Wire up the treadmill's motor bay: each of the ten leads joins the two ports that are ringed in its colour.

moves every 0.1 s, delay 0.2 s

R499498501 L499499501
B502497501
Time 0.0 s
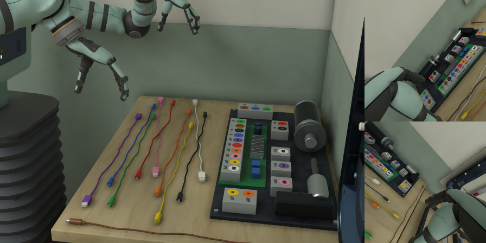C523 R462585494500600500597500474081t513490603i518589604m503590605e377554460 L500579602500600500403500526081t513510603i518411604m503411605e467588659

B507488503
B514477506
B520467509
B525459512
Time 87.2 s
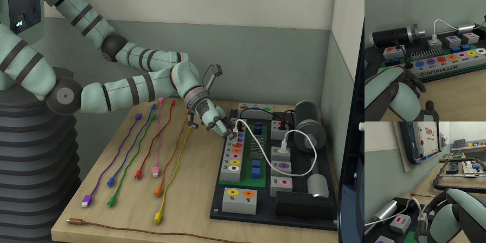C523 R535624526578561487484500401006t514526590i515550592m505538553e433603537 L517645578485581443402481499011t514478591i514444592m506464562e449608657

hold
hold
hold
L499498500e496504494
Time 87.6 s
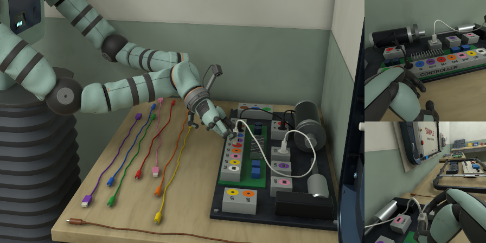C523 R535624526578561487484500401006t514526590i515550592m505538553e433603537 L517644578485581443402481499011t514478591i514444592m506464562e449608657

Le489509486
Le485511482
Le486509482
hold
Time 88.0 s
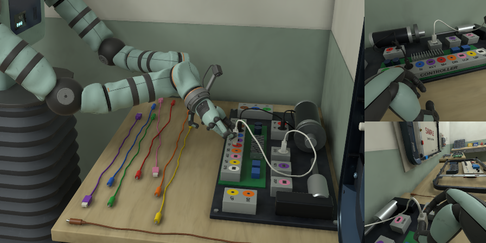C523 R535624526578561487484500401006t514526590i515550592m505538553e433603537 L518644578485581443402481499011t514478591i514444592m506464562e445611652

hold
hold
hold
hold
hold
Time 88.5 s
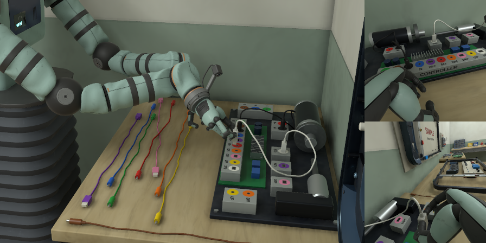C523 R535624526578561487484500401006t514526590i515550592m505538553e433603537 L517644578485581443402481499011t514478591i514444592m506464562e443612650

B500500501
B501498509
B503495522
B506492536
B508489549
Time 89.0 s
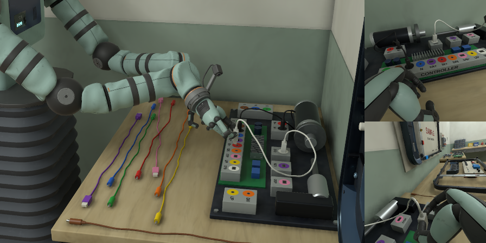C523 R537624529578561489485500401006t514526590i515550592m505538553e436603537 L518644580486581443402481497011t514478591i514444592m506464562e442612651

B510487559
B511485566
B511484571
B511484572
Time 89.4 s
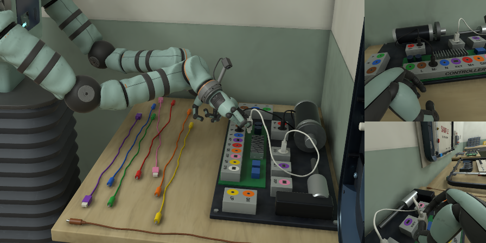C523 R549624549579561501501500400006t514526590i515550592m505538553e449603542 L523644597496581441403481482011t514478591i514444592m506464562e436612655

B512485570
B511486565
B509488557
Rt502508497i501491495 B507490547
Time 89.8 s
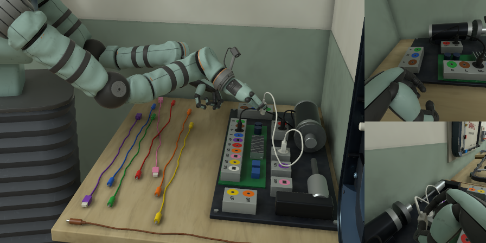C523 R561624579577561518523500403006t514526590i515550592m505538553e464603551 L525644620508581442410481461011t514478591i514444592m506464562e428612659

B506492534
B503495520
hold
hold
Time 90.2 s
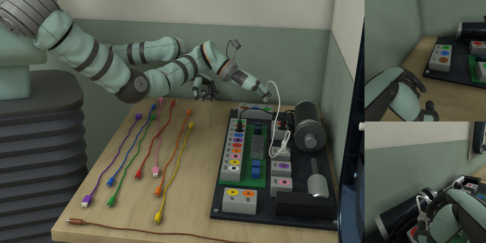C523 R565624599574561528535500406006t515526590i515550592m505538553e471603557 L524644634516581443415481450011t514478591i514444592m506464562e423612660

hold
hold
hold
hold
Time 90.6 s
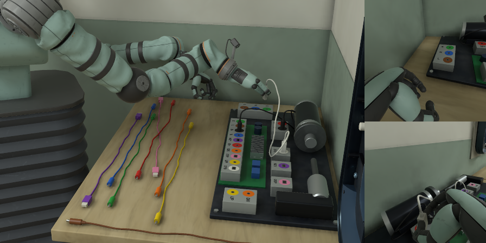C523 R564624599574561528535500406006t515525590i515550592m505538553e471603557 L523644635516581443416481450011t514478591i514444592m506464562e423612660

hold
hold
hold
hold
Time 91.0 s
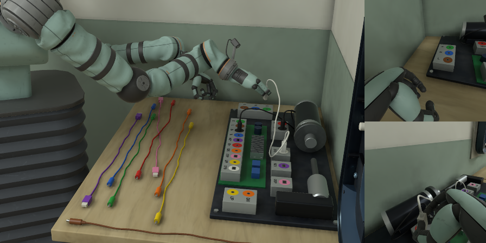C523 R565624599574561528535500406006t515525591i515550592m505538553e471603557 L523644635516581444416481450011t514478591i514444592m506464562e423612660

hold
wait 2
R496480493500506500500
R492464484500511499500
R486472472499513499500t501509496i502491495
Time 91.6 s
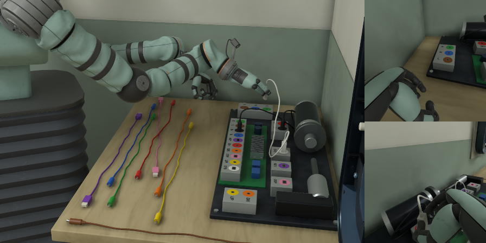C523 R564623599574561527534500406006t515525591i515550592m505538553e471603558 L523644635516581443416481450011t514478591i514444592m506464562e423612660

R481488460499514499500t501511494i503489493
R480495453499513499500t501513494i503488492
R480498452499512500500t501515493i501486491e486518482 L499495499500501500500
R480499452500511500500t502517492i499485490 L500480496501506499500e508490515
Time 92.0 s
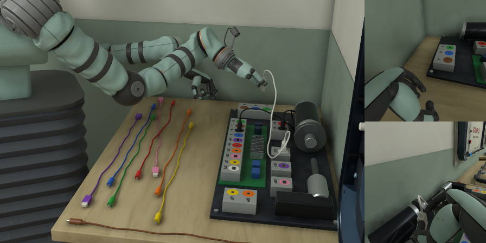C523 R558614585579561513516500401005t515526590i520549592m505538553e465609555 L523644635516581443416481450011t514478591i514444592m506464562e423612660

R480499452500511499500t503519490i504483489 L501465492503511498500e514479528
R480498453499510499500i504483488 L502463486503514498500e518475524
R480498453499510499500 L503468479503516498500e520476514
R480499452499511500500 L504473472503516498500e521479502
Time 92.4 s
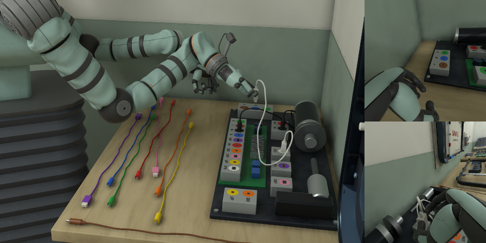C523 R550613564580560500501500400006t515525591i515550592m505538553e458617546 L524635632511582444410484459011t514478591i514444592m506464562e428605668

R480500452499511500500 L505477466503516498500e521478496
R480504453499511499500 L505481462504516497500e522477493
R481511456499512499500 L505485462504516497500e521479487
R484524463499511500500 L505490463503516498500
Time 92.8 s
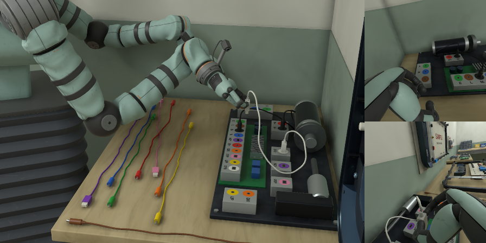C523 R542614543579560488486499401006t515526591i515550592m505538553e451621538 L526624620501585447402489481011t514478591i514444592m506464562e437596668

R488536473500508500500 L505494465503516498500
R491543481500505500500e482507495 L504497469503516497500
R494543488e483506501 L503499473503516497500
R496527495t501517490i503485490e490504503 L502504481503516497500
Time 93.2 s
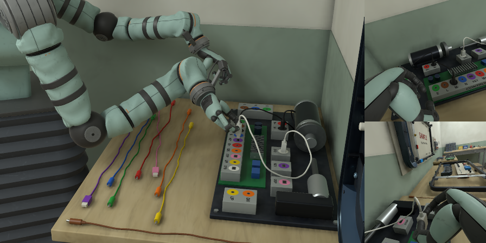C523 R536627528577559477473499404006t515526591i515550592m505538553e443625534 L528621603491588453400493505011t514478591i514444592m506464562e444589658

Rt501518490i504484489 L501509489503514498500
Rt501517491i503485490 L500507495502508499500
Rt501512494i502488493m500500499 L499501499501503499500
Rt500508496i502492496
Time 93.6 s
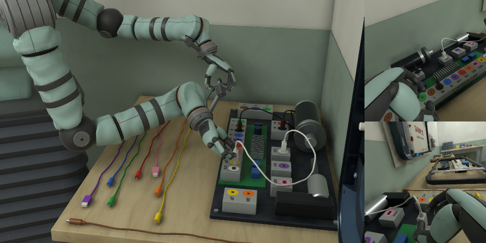C523 R535637525577559476472499404006t515526591i515550592m505538553e440626534 L530625596484590460404495526011t514478591i514444592m506464562e447585651

hold
Ri500492495
hold
R499498501
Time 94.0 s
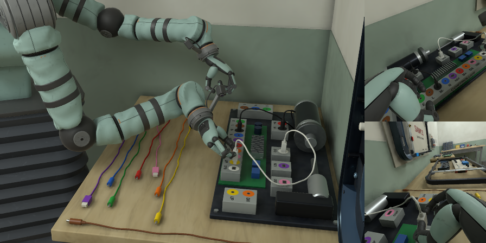C523 R535637526577559476472499404006t514526590i516550592m506538552e440626534 L530625596484591461404496527011t514478591i514444592m506464562e447586651

L499499502
R499498501
L498498501
hold
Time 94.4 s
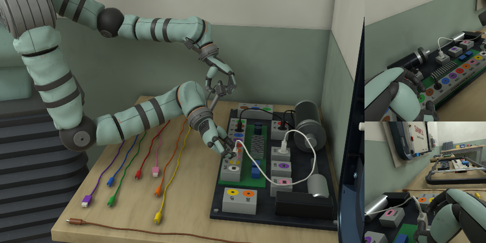C523 R535637526577559476472499404006t514525591i515550592m506538552e440626534 L530625596484591461404495527011t514478591i514444592m506464562e447586651

hold
R498502501499497500500
R498505501498495500500
R498505500499496500500
R498504500
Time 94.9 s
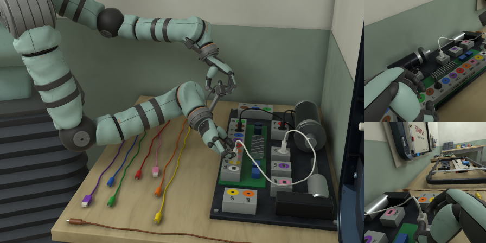C523 R535638526577559478474497403006t514525591i515550592m506538552e439626533 L530625596484591461404495527011t514478591i514444592m506464562e447586651

R499503501
R499502501
R499501501
R499501500
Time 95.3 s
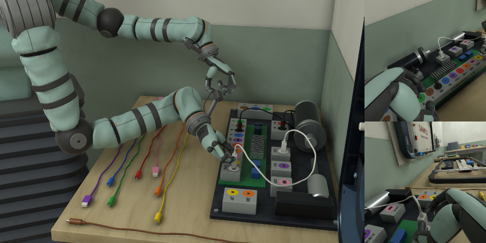C523 R535640526578559480477497403006t514525591i515550592m506538552e438627532 L530625596484591461404495527011t514478591i514444592m506464562e447586651

R499501500t501509495i502491495m500500501
Rt501511494i502489494
Rt501513494i502488493
Rt501515493i503486492
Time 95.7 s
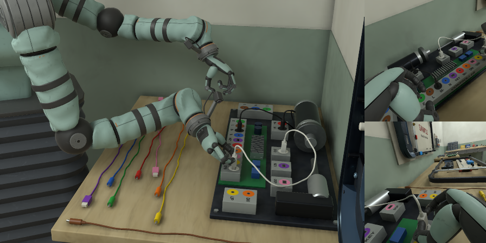C523 R535641526578559480477497403006t515526590i515550592m505538552e438627532 L530625596485591461404496527011t514478591i514444592m506464562e447586651

Rt501517491i502485490
Rt502518490i500484489
hold
hold
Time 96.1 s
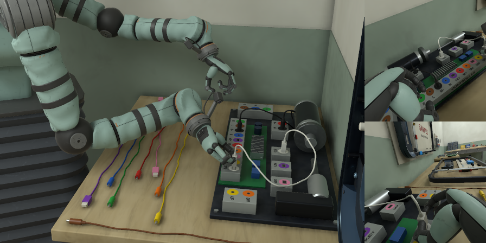C523 R535641526578559480477497403005t514526590i517550592m505538553e438627532 L530625596485591460404495527011t514478591i514444592m506464562e447586651

hold
hold
hold
hold
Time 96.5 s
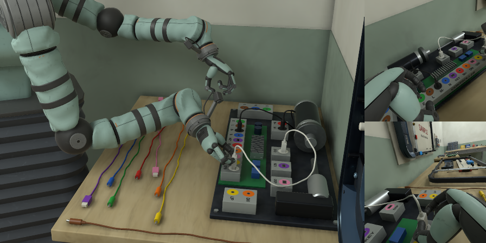C523 R535641526578559480477497403006t515526591i515550592m505538553e438627532 L530625596485591461404495527011t514478591i514444592m506464562e447586651

hold
hold
hold
R499502501499499499500t502522486i504481486
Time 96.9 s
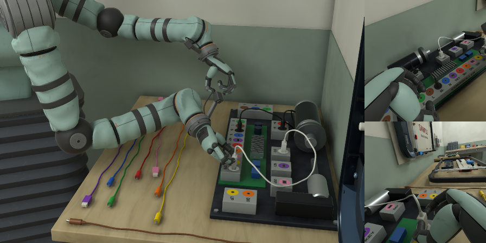C523 R535641526578559480477497403006t515526591i515550592m505538553e438627532 L530625596485591461404496527011t514478591i514444592m506464562e447586651

R499504501498497498500t503527480i506476479e496501498
R499506500t503528479i506475478e496501500
R499506500t503529479i506473477e498500502
R500505500t503529478e500500502
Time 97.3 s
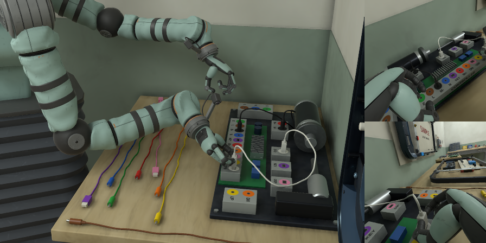C523 R535642526580557481479496402005t516526590i516550592m505538553e437627531 L529625596485591461404496527011t514478591i514444592m506464562e447586651

R500505500e500500502
R500505500500500500500i506473476
hold
hold
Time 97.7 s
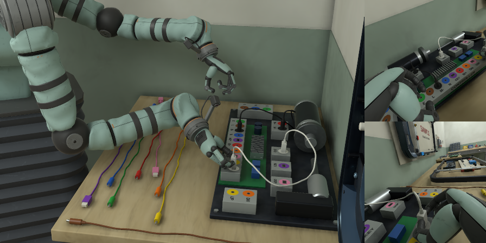C523 R535643526580557481479496402005t516527590i516551592m505538553e436627532 L529625597485591460404496527011t514478591i514444592m506464562e447585651

R500501500500500500500t501516491i503483490
R499498500t499500500i500499500
Rt500499500i500501500
R499498501500500501500t500498500i500502500 L499498500
R499496501501500506500t500498500i500502500
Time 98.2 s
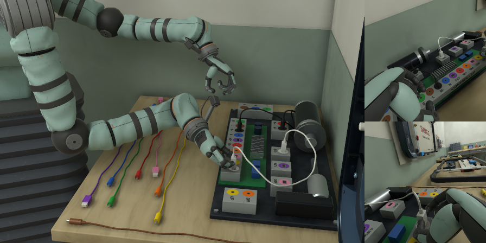C523 R535643526580557481479496402006t516526591i515551593m505538553e436627532 L530625596484591461404495527011t514478591i514444592m506464562e447585651

R500494500503499511500t500497500i500503500
R500493500504499514500t499497500i499505499m500499503
R500493500504500515500t499499500i499503499m500500505
R500494500504500515500m500500505
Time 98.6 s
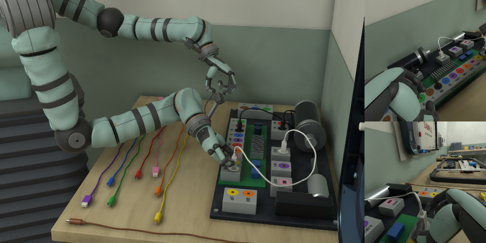C523 R535642526571569484481496402011t516523591i515555593m505538553e439626535 L530625596485591461404495527011t514478591i514444592m506464562e447585651

R500494500503500515500m500500505
R500494501503500514500m500499504
R500494500504499514500m500499504
R501494500504499515500
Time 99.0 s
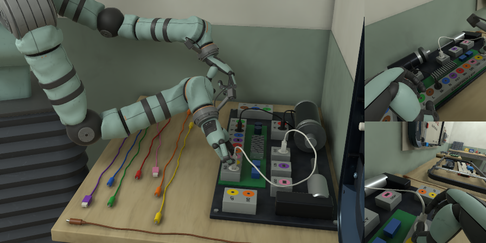C523 R535641526553584488482497402011t515523591i514556592m505537560e445624541 L530625596485591461404495527011t514478591i514444592m506464562e447585651

R501494500504500515500
R500494500503500515500e521488509
R500494500503500513500
R500495500502500508500
